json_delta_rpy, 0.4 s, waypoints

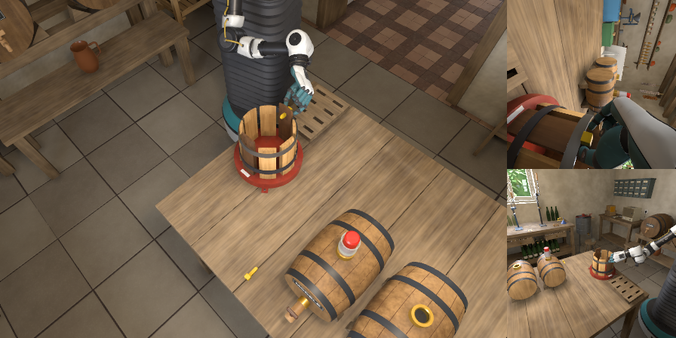R 429 -567 958, -21 -76 -61, 96 -27 0, 17, tips 15 24 124, 15 70 126, 6 43 72, -10 39 64, -22 39 57. Base. Camera 771 -1320 1909, -30 43 -85, 86 50 -5

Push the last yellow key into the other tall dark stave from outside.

{"arm": {"position": {"x": 18.6, "y": 44.5, "z": 28.3}, "rotation": {"roll": 0.4, "pitch": -1.0, "yaw": -1.2}, "thumb": {"thumb_x": -0.1, "thumb_y": -0.7, "thumb_z": 0.0}, "index": {"index_x": -0.2, "index_y": -0.3, "index_z": 0.0}, "middle": {"middle_x": 0.0, "middle_y": 0.0, "middle_z": 1.5}, "ring": {"ring_x": 0.0, "ring_y": 1.0, "ring_z": 2.1}, "little": {"little_x": 1.0, "little_y": 0.0, "little_z": 2.5}}, "base": {"forward": 0.1, "left": 0.1, "turn_left": 0.0}}
